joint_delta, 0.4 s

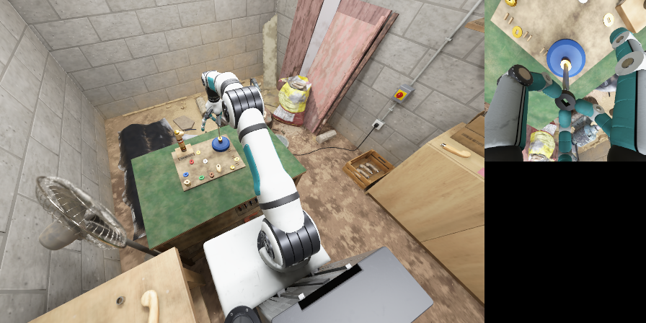R joints 4 57 56 0 67 4, 764 -46 210, -1 -1 -100, 99 -13 0, 26, tips 0 -21 132, 89 -29 145, 13 17 132, -13 17 132, -89 -29 145. Torso joints 778. Base. Camera 11 156 895, 53 -25 -81, -42 -91 0

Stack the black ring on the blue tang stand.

R500513505500482500485t500504498i500500500m497497498r502498497l500500500 B500500500
